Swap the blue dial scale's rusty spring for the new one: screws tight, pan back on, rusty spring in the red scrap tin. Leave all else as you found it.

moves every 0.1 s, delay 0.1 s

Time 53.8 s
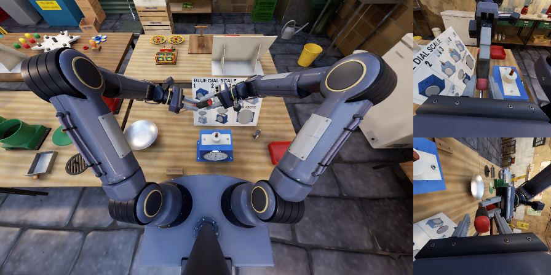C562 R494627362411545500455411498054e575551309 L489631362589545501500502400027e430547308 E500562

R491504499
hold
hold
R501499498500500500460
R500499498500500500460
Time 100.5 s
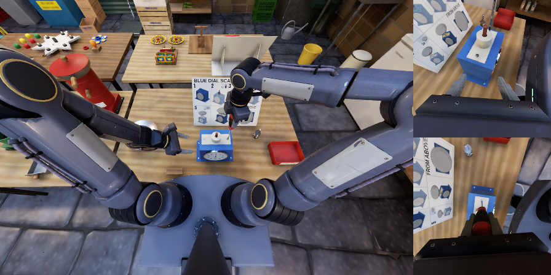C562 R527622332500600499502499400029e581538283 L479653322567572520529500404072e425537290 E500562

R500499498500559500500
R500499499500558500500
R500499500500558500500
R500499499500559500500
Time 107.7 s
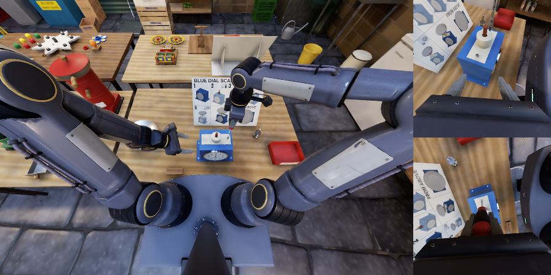C562 R527622332500600499471499404029e581538283 L479653322567572520529500404072e425537290 E500562

R500499499500559500500
R500499499500559500500
R500499499500559500500
R500500499500559500500
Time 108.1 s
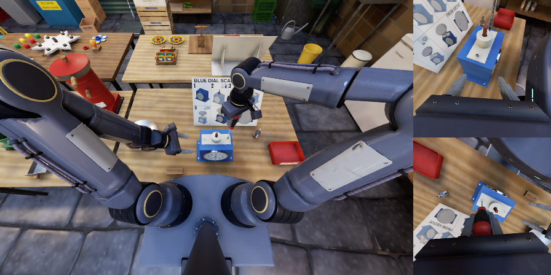C562 R527622332500600500409500458029e578536280 L479653322567572520529500404072e425537290 E500562

R500500499500559500500
R500499499500558500500
R500499499500559500500e498498498
R500499499500559500500
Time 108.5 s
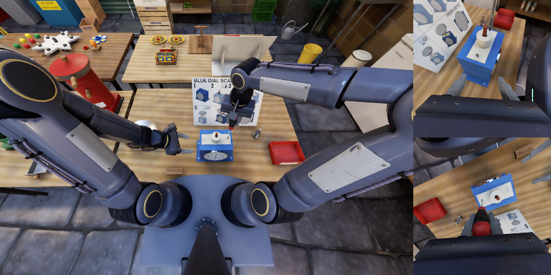C562 R527622333500600500412500548029e576534279 L479653322567572520529500404072e425537290 E500562

R501500499500559500500
R500499499501559500500
R500499499501560500500
R500499499500559500500
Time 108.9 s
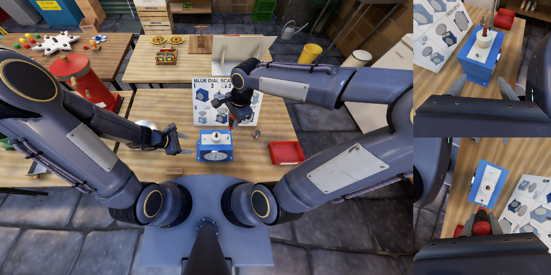C562 R527622333500600500468500595029e574534278 L479653322567572520529500404072e425537290 E500562

R500500499500560500500
R500500499500556500500
R500501498501534500500
R500502499501514500500
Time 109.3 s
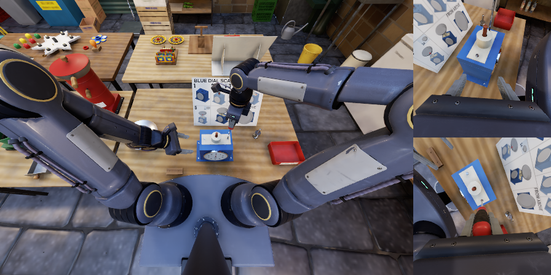C562 R527622333500600500553500585029e572533277 L479653322567572520529500404072e425537290 E500562

R501504499500503500500
R501504499500497500500
R500503499500477500500
R500503499500455500500
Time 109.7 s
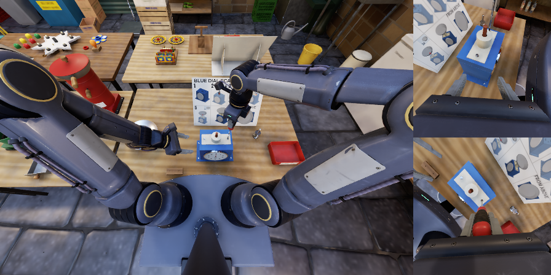C562 R527623333500600501554499584029e572533277 L479653322567572520529500404072e425537290 E500562

R500503499500444500500e507504505
R500503499500440500500
R501503499500440501500
R500503499500439501500
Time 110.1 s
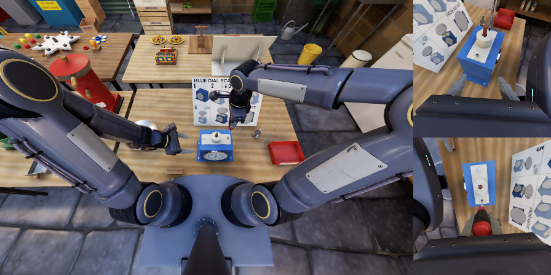C562 R527623333500600501480499598029e574534279 L479653323567572520529500404072e425537290 E500562

R500503498500439500500
R500503498500441500500
R500503498500440500500
R500503498500440500500
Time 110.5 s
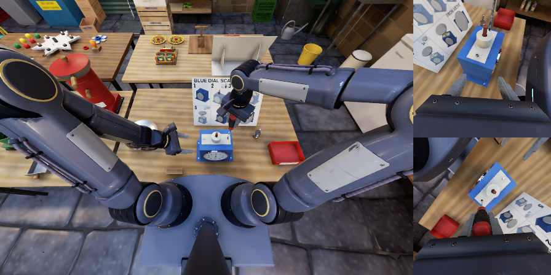C562 R527623333500600501413499550029e576535279 L479653322567572520529500404072e425537290 E500562

R500503498500441500500e508505508
R500503499499439500500
R501503499499441500500
R501503498500441500500
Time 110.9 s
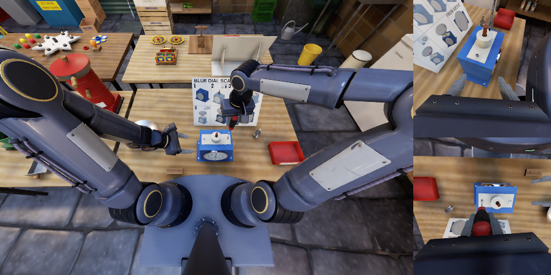C562 R526623333500600500405500470029e579537282 L479654322567572520529500404072e425537290 E500562

R501503498500439500500
R500503498500441500500
R500503498499440500500
R501503498500439500500
